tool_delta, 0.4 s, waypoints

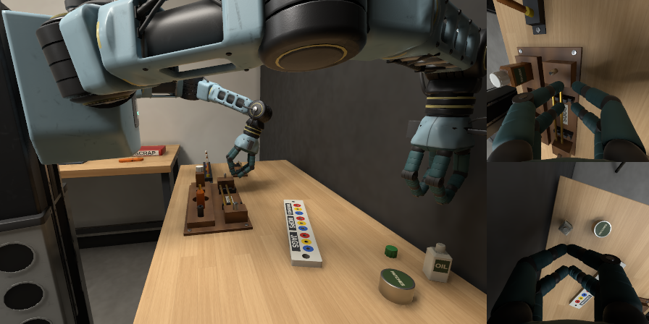R 325 158 387, 0 100 0, -90 0 -44, 0, tips 19 -7 128, 19 6 127, -19 7 127, -19 -6 127. L -27 238 801, -38 92 -8, 91 38 16, 10, tips 19 13 131, 19 -13 131, -19 -12 131, -19 13 131. Base. Camera 309, 0 25 97, 100 1 0

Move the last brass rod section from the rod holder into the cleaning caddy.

R501500500499499500500t500510495i500486492m500484491r500514491 L628529485475500500499t500499500i500500500m500500500r500500500 B500500500
